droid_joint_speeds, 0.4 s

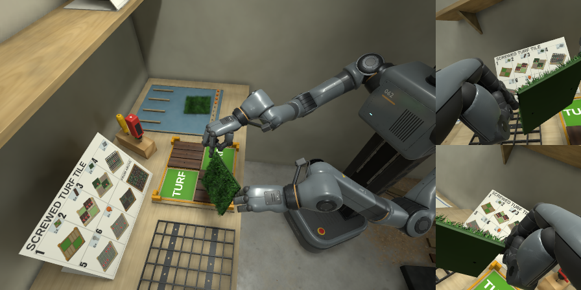R joints 58 14 -18 72 10 -61 40, 812 -84 1144, 43 22 -88, 90 -8 42, 0, tips 23 44 81, 24 51 125, 6 44 75, -13 40 67. L joints 53 25 -19 81 34 -55 32, 787 95 1139, 36 -41 -84, -90 7 -43, 0, tips 23 -44 80, 24 -49 124, 6 -44 75, -13 -40 67. Torso joints 674. Base. Camera 943 343 1726, -21 -60 -77, -94 34 0

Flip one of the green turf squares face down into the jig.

[0.00, 0.00, 0.00, 0.00, 0.00, 0.00, 0.00, 1.00, 0.000, 0.000, 0.000, 0.000, -0.001, -0.004, 0.000, 0.000, 0.000, 0.000, 0.000, 0.000, 0.00, 0.00, 0.00, 0.00, 0.00, 0.00, 0.00, 1.00, 0.000, 0.000, 0.000, 0.000, 0.000, 0.000, 0.000, 0.000, 0.000, 0.000, 0.000, 0.000, 0.000, 0.000, 0.000, 0.073]
